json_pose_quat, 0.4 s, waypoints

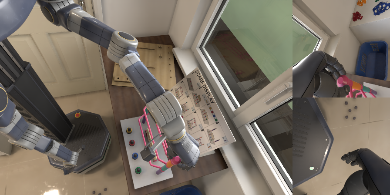R 66 -225 463, -81 12 -58, 50 -38 -78, 96, tips 15 -12 123, 21 106 124, 4 106 125, -13 107 122, -28 104 102. L 635 -191 1099, -2 -1 -100, -93 37 1, 22, tips 16 -28 124, 21 -65 125, 3 -65 126, -13 -59 121, -27 -61 109. Base. Camera 496 -329 1656, -1 53 -85, 97 22 12
{"right": {"position": [0.066, -0.225, 0.463], "rotation": [0.297, -0.753, -0.471, 0.350], "gripper": 0.096, "thumb": [0.015, -0.012, 0.123], "index": [0.021, 0.106, 0.124], "middle": [0.004, 0.106, 0.125], "ring": [-0.013, 0.107, 0.122], "little": [-0.028, 0.104, 0.102]}, "left": {"position": [0.635, -0.191, 1.099], "rotation": [0.009, 0.560, -0.829, 0.000], "gripper": 0.022, "thumb": [0.016, -0.028, 0.124], "index": [0.021, -0.065, 0.125], "middle": [0.003, -0.065, 0.126], "ring": [-0.013, -0.059, 0.121], "little": [-0.027, -0.061, 0.109]}, "base": [0.000, 0.000, 0.000]}

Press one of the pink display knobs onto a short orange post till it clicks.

{"right": {"position": [0.066, -0.225, 0.464], "rotation": [0.296, -0.754, -0.471, 0.350]}, "left": {"gripper": 0.034, "thumb": [0.016, -0.021, 0.124], "index": [0.021, -0.071, 0.125], "middle": [0.003, -0.072, 0.126], "ring": [-0.013, -0.067, 0.121], "little": [-0.027, -0.069, 0.109]}}
